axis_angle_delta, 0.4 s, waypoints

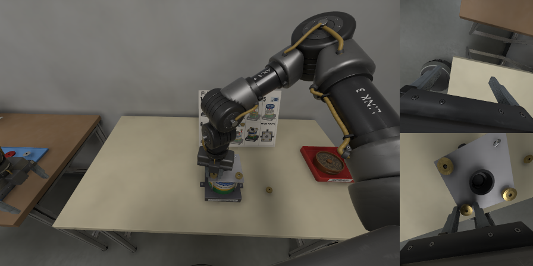R 419 -142 1014, 0 0 -100, -43 -90 0, 33. L 501 469 1012, 0 0 -100, 96 -28 0, 110. Base. Camera 130 -20 1520, 70 -17 -69, -24 -97 0

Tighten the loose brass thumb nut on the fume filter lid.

right position: 0.0 0.0 0.0; rotation: 0.00 0.00 1.00 20.9; gripper: 1.1
left position: 0.0 0.0 0.0
base: 0.0 0.0 0.0
